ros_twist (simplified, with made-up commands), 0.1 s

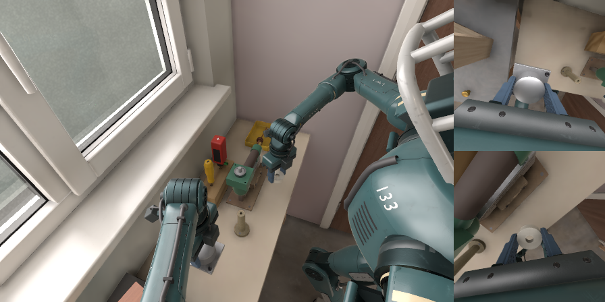R 379 -196 101, 1 -1 -100, -41 -91 0, 46. L 411 197 246, -1 0 -100, 10 -99 0, 55. Base. Camera 203 372 817, 39 -59 -71, -87 -50 -7

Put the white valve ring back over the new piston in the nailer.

right_twist: {linear: {x: 0.063, y: 0.057, z: 0.212}, angular: {x: 0.00, y: 0.00, z: 0.00}}
right_gripper: {position: 0.043}
left_twist: {linear: {x: 0.000, y: 0.000, z: 0.000}, angular: {x: 0.00, y: 0.00, z: 0.00}}
left_gripper: {position: 0.047}
cmd_vel: {linear: {x: 0.000, y: 0.000}, angular: {z: 0.00}}
